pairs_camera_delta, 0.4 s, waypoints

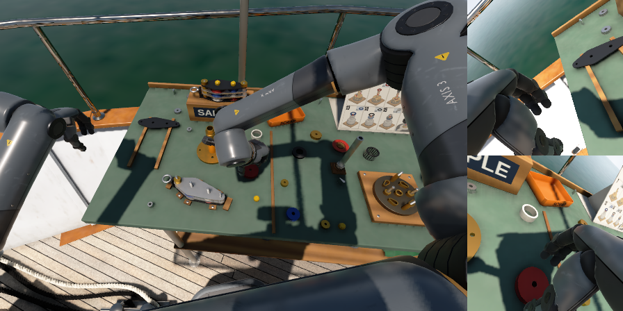R 53 27 676, 0 59 81, 65 -61 44, 65, tips 16 6 124, 27 87 125, 6 87 125, -13 40 66. L -433 -49 610, -2 60 80, 17 79 -59, 46, tips 17 -15 124, 26 -78 125, 6 -78 125, -13 -40 67. Base. Head -10 54. Camera 608, 0 -59 -81

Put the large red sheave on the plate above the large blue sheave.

R: position x=+0 y=+16 z=+23 grip=+1 thumb thumb_x=+0 thumb_y=+0 thumb_z=+0 index index_x=+1 index_y=+0 index_z=+0 middle middle_x=+0 middle_y=+0 middle_z=+0 ring ring_x=+0 ring_y=+0 ring_z=+0 | L: position x=+0 y=+0 z=+0 grip=+1 thumb thumb_x=+0 thumb_y=+0 thumb_z=+0 index index_x=+0 index_y=+1 index_z=+0 middle middle_x=+0 middle_y=+0 middle_z=+0 ring ring_x=+0 ring_y=+0 ring_z=+0 | base forward=+0 left=+0 turn_left=+0.0
